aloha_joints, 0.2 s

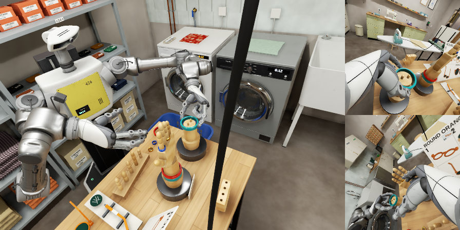R joints 65 31 -5 90 -108 82 -96, 658 -14 324, -10 95 -28, 95 0 -32, 104, tips 9 -10 133, 25 112 135, 7 113 135, -11 113 131. L joints 51 72 -31 98 -93 50 -115, 674 222 173, 15 -77 -62, -97 -22 4, 44, tips 12 -10 134, 17 -92 135, 7 -48 68, -11 -47 60. Torso joints 607. Base. Camera 1120 -190 728, -62 45 -65, 67 74 -12
[0.892, 1.255, -0.536, 1.710, -1.620, 0.866, -2.007, 0.42, 0.012, -0.010, 0.134, 0.017, -0.092, 0.135, 0.007, -0.048, 0.068, -0.011, -0.047, 0.060, 1.136, 0.542, -0.094, 1.563, -1.878, 1.425, -1.670, 1.00, 0.009, -0.010, 0.133, 0.025, 0.112, 0.135, 0.007, 0.113, 0.135, -0.011, 0.113, 0.131, 0.607, 0.000, 0.000, 0.000]

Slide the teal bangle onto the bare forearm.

[0.837, 1.244, -0.546, 1.723, -1.649, 0.815, -2.014, 0.28, 0.014, -0.034, 0.131, 0.018, -0.069, 0.133, 0.007, -0.048, 0.068, -0.011, -0.047, 0.060, 1.136, 0.542, -0.094, 1.564, -1.878, 1.424, -1.670, 1.00, 0.009, -0.010, 0.133, 0.025, 0.112, 0.135, 0.007, 0.113, 0.135, -0.011, 0.113, 0.131, 0.607, 0.000, 0.000, 0.000]
